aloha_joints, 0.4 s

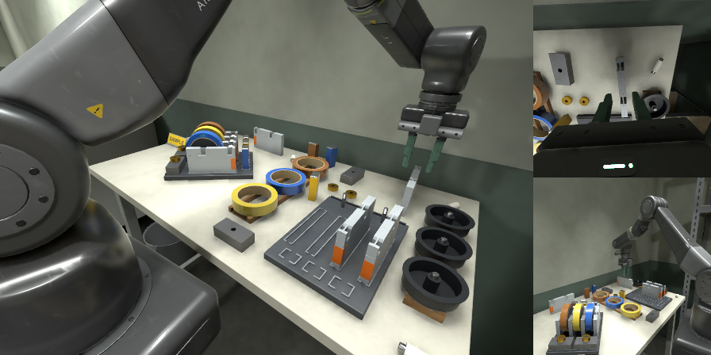R joints 23 56 58 0 66 -20, 624 -304 106, 0 0 -100, -5 -100 0, 36. Torso joints 463. Base. Camera 21 -290 331, 75 47 -46, 54 -84 1
[0.393, 0.978, 1.020, 0.000, 1.145, -0.345, 0.32, 0.463, 0.000, 0.000, 0.000]

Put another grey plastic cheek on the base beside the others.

[0.394, 0.987, 1.018, 0.003, 1.133, -0.347, 0.32, 0.463, 0.000, 0.000, 0.000]
